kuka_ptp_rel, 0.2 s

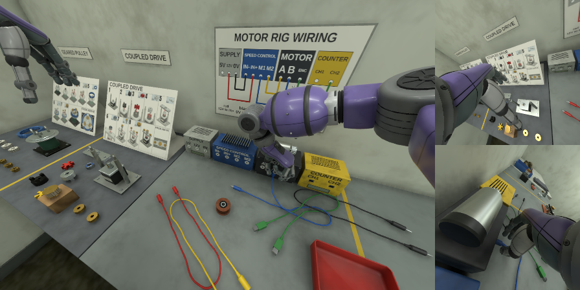R joints 132 36 -122 86 -81 104 -7, 494 -278 58, 0 0 -100, -61 -79 0, 24, tips 15 27 124, 24 66 125, 7 67 125, -10 40 65. L joints 119 45 -40 95 65 -112 35, 543 251 363, 0 0 -100, -100 0 0, 96, tips 15 12 123, 21 -106 124, 4 -106 125, -13 -107 122. Torso joints 399. Base. Camera 183 -16 444, 79 -15 -59, -18 -98 0

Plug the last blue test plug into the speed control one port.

R: PTP_REL {A1 4.16, A2 2.44, A3 0.70, A4 11.17, A5 -1.50, A6 1.44, A7 0.01}
R: GRIP(24.4)
L: PTP_REL {A1 -0.03, A2 -0.01, A3 -0.03, A4 -0.13, A5 -0.04, A6 0.08, A7 -0.10}
